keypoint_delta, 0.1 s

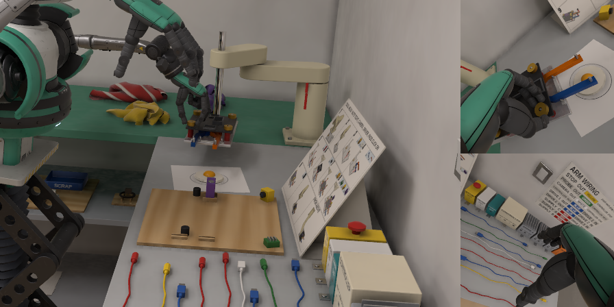R -94 257 1175, 0 100 0, 100 0 -7, 96, tips 15 -12 123, 21 106 124, 4 106 125, -13 107 122, -28 104 102. L -63 578 2076, 0 100 1, -100 0 -2, 21, tips 16 -28 124, 24 -64 125, 5 -64 125, -10 -42 57, -22 -41 52. Base. Camera 713, 2 31 95, 100 -8 0

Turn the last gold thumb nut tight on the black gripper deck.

R500500500t500500500i500500500m500500500r500500500l500500500 L500499500495501487505501513t500505500i500495500m500495500r500501501l501500501 B500500500
